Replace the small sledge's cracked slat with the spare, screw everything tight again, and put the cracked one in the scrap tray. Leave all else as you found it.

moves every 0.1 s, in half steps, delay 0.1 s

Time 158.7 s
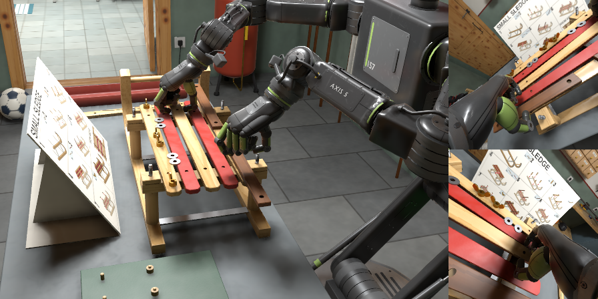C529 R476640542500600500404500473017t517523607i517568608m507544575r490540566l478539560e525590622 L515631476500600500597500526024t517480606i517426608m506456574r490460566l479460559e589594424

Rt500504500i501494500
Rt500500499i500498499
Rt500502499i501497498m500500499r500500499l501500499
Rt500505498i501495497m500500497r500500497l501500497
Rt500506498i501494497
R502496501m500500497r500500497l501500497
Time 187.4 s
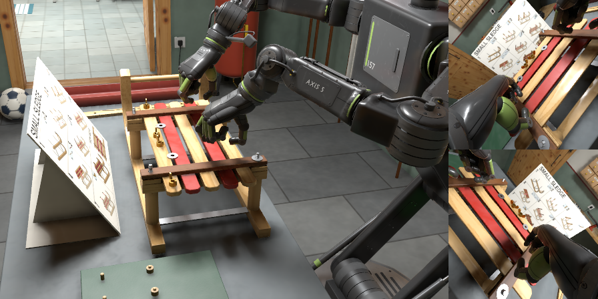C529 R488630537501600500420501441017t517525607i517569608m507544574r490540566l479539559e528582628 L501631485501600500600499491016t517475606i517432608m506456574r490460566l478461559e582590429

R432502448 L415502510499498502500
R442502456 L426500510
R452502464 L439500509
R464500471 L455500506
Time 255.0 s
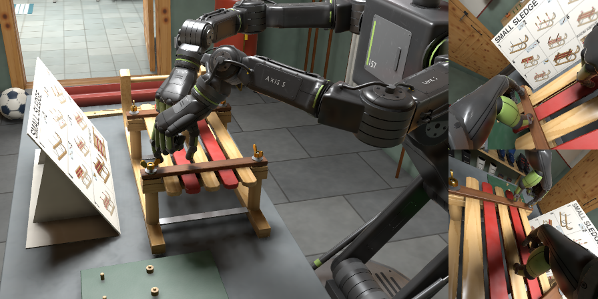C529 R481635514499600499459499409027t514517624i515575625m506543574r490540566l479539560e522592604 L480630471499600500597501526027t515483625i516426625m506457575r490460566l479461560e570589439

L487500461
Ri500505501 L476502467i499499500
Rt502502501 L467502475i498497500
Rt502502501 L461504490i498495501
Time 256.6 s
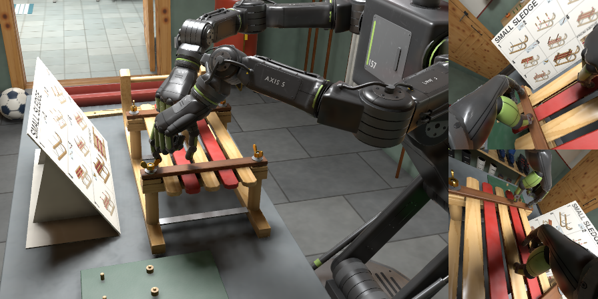C529 R481635514499600499460499409026t515518624i515576625m506543574r490540566l479539560e522592605 L480631471499600500597501526028t514483625i516424626m506457575r490460566l479461560e570589439

L490502460i499505500
L477502465
Rt503502501 L467502475i499499500
L462504488i499495500
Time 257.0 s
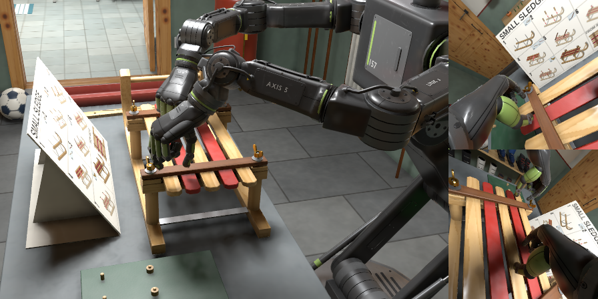C529 R481635514499600499460499409026t515518624i515576625m506543574r490540566l479539560e522592605 L477630465500600500596500526024t515483625i516431625m506457575r490460566l479461560e570589440

Rt503501501 L461504500i498493500
L468504518i498492500
L478502530i499492500
L493500536i500494500
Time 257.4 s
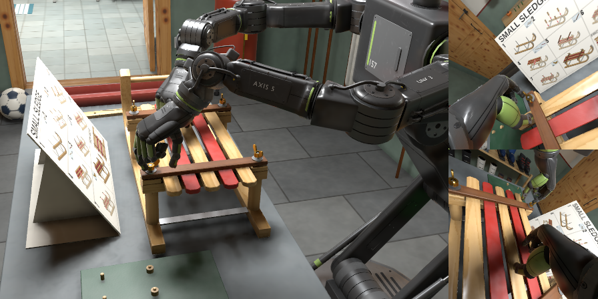C529 R481635514499600500460499409027t515518624i515576625m506543574r490540566l479539560e522592604 L471631466500600500596500527026t515483625i514426625m506457575r490460566l479461560e566589445

L505500538i500495500
L519500535i501498500e505496493
L528502528e510494485
Rt503502500 L532502512i502505501
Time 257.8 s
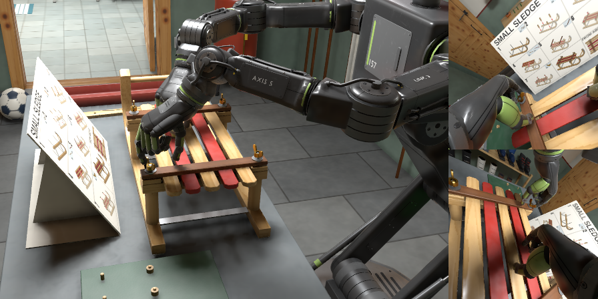C529 R481635514499600500460499409027t515517625i515576625m506543574r490540566l479539560e522592604 L473631473500600499596501527031t515483625i513417625m506457575r490460566l479461560e565589446

L533502498i502508501
L526500482i502510500
L518502468i501510499
Rt503502501 L504502461i500508499
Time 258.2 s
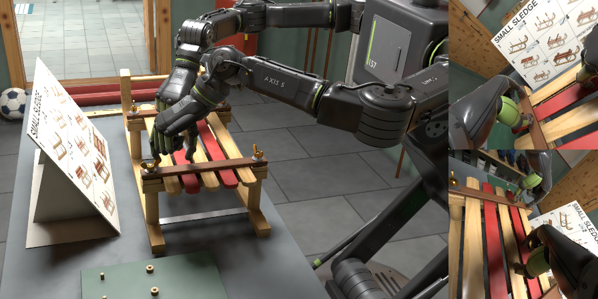C529 R481635514499600499460499408027t515518624i515577625m506543574r490540566l479539560e522592605 L480631472499600500596501526029t514483625i516422626m506457575r490460566l479461560e569589441

L490502460
Ri499507501 L477502465i499501500
L468502473i498498500
L462502488i498496501
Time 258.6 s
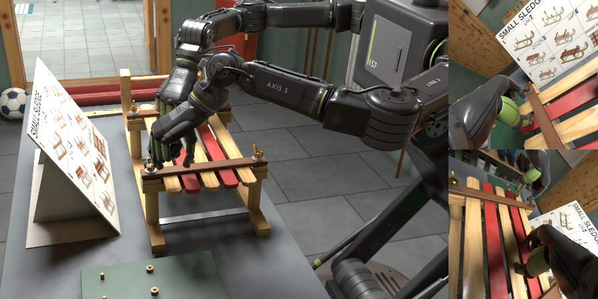C529 R481635514499600499460499408027t515518624i515577625m506543574r490540566l479539560e522592605 L478631465500600500597500526024t515483625i516431625m506457575r490460566l479461560e571590439

Ri500506501 L461504500i498494501
L468504516i499493501
Rt504501500 L479502528i499493500
L490502537i500493500
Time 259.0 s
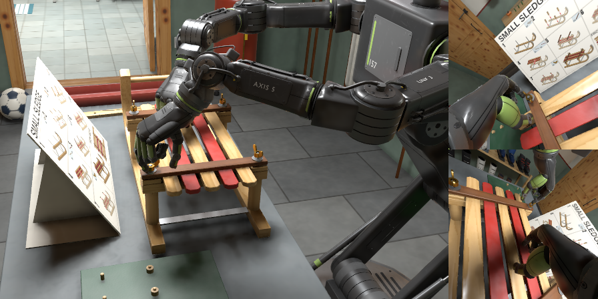C529 R481635514499600499460499409027t515517625i515576626m506543574r490540566l479539560e522592605 L471631466500600500596500527026t515483625i514427625m506457575r490460566l479461560e566589444

R503548503i499507500 L503502537e495494507
L517500534
L528500528
L533500515i502504500
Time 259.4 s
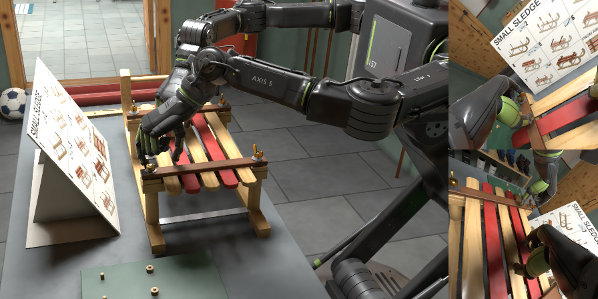C529 R481635514499600499460498408028t515517624i515576625m506543574r490540566l479539560e522592605 L473631473500600500596501527031t515483625i513417625m506457575r490460566l479461560e565589446

L533502498i502507500
Rt504503501 L528502483i501509500
L518502470i500510500
L504502461i500508499
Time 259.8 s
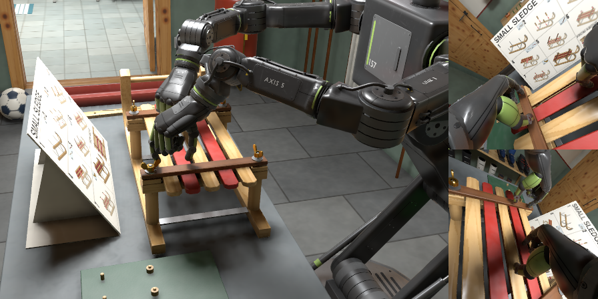C529 R481635514499600499460499408027t515518624i515577625m506543574r490540566l479539560e522592605 L480631472499600500597501526029t514483625i516423626m506457575r490460566l479461560e570589440

L492502460i500506499
L477502464
L468502471i499499500
L463504486i498496501
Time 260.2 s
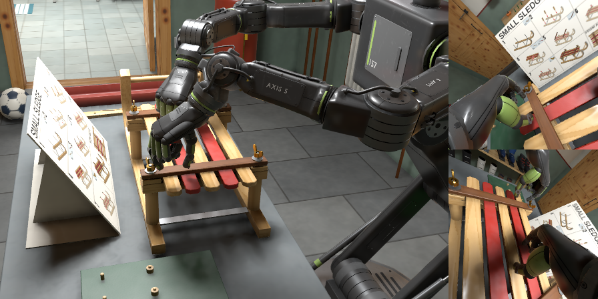C529 R481635514499600499460499408027t515518624i515577625m506543574r490540566l479539560e522592605 L478631465500600500597500526024t515483625i516431624m506457575r490460566l479461560e571590439

L461504500i498493501
L468502518i498492501
L477502527i499492501
Rt504502501i499506501 L491502535e487494517
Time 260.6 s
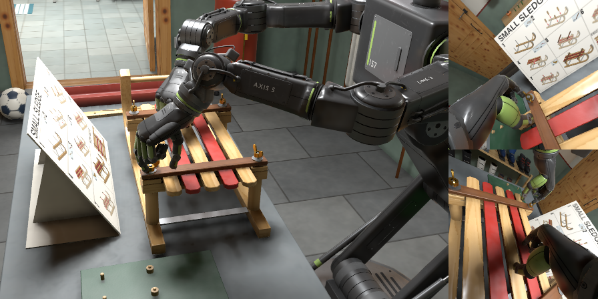C529 R481635514499600499460499408027t515517624i515576625m506543574r490540566l479539560e522592604 L471631466500600500596500527027t515483625i514426625m506457575r490460566l479461560e566590444

L503502537i500496500e495494507
L516500536i501498500e504494495
L527500532i502501500e512500485
L533500515i502504500
